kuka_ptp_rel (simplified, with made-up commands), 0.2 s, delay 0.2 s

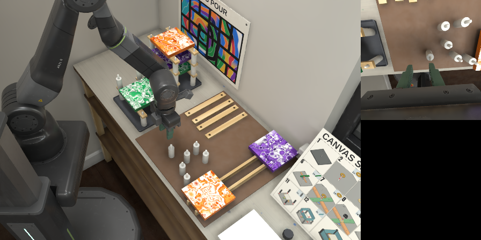R joints 73 41 104 1 35 -19, 122 -411 926, 1 0 -100, -81 -59 -1, 35. Torso joints 538. Base. Camera -627 -461 1919, 63 0 -78, 0 -100 0

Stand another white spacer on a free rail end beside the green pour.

PTP_REL {A1 0.29, A2 2.16, A3 -0.23, A4 0.00, A5 -1.95, A6 -0.30}
